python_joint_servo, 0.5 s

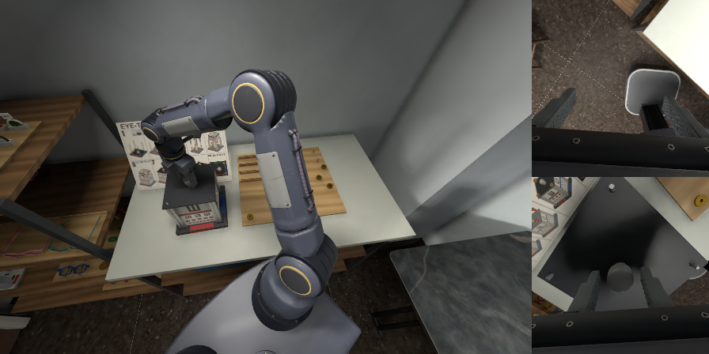R joints -12 37 3 85 -24 64 103, 517 -132 1057, 1 0 -100, -97 -23 0, 50. L joints 5 9 -1 90 -20 79 -2, 424 331 1174, 0 0 -100, 0 -100 0, 110. Torso joints 595. Base. Head -42 52. Camera 29 -50 1602, 45 -41 -79, -67 -74 0
right.servo_j([-0.202, 0.645, 0.058, 1.492, -0.420, 1.125, 1.793])
right.gripper.move(0.050)
left.servo_j([0.079, 0.165, -0.021, 1.575, -0.351, 1.378, -0.036])
left.gripper.move(0.110)
torso.move(0.595)
base.move(0.000, 0.000, 0.000)
head.move(-0.737, 0.907)

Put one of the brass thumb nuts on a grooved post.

right.servo_j([-0.193, 0.500, 0.082, 1.540, -0.406, 1.221, 1.664])
right.gripper.move(0.046)
